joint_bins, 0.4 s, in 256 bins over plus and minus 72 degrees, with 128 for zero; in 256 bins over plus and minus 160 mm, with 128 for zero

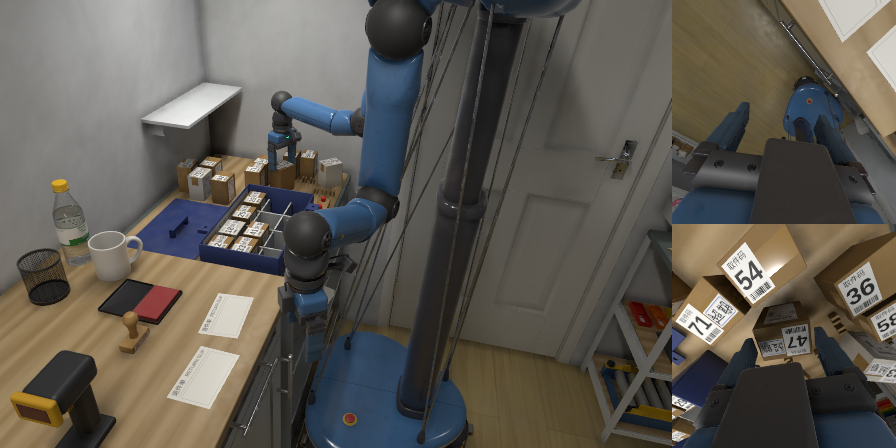R joints 19 10 85 0 -95 8, 476 -355 914, 0 0 -100, -46 -89 0, 83. L joints 75 -6 119 0 -113 -40, 160 510 1000, 0 0 -100, 56 -83 0, 94. Torso joints 833. Base. Camera 11 1117 1639, 14 -83 -53, -98 -21 6

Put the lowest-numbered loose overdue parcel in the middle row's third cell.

128 128 126 128 131 128 217 128 128 128 128 128 128 255 128 128 128 128
